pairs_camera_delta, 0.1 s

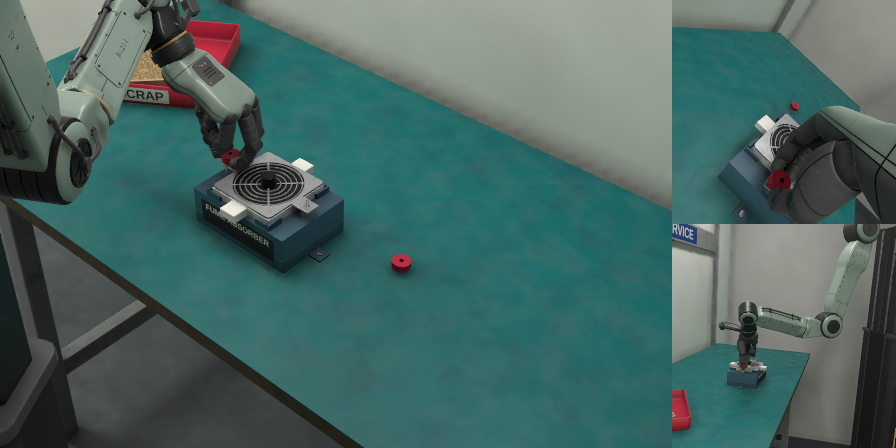R -158 -108 1544, 0 77 63, 86 33 -39, 18, tips 19 38 148, 31 74 150, 8 75 150, -13 51 67. Base. Camera 992, 1 -78 -63

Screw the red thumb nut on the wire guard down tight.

position x=+0 y=-1 z=+0 rotation rx=-0.2 ry=-0.3 rz=+0.1 grip=-15 thumb thumb_x=+3 thumb_y=+13 thumb_z=-4 index index_x=-2 index_y=-7 index_z=-2 middle middle_x=-1 middle_y=-7 middle_z=-3 ring ring_x=+0 ring_y=+0 ring_z=+1 | base forward=+0 left=+0 turn_left=+0.0
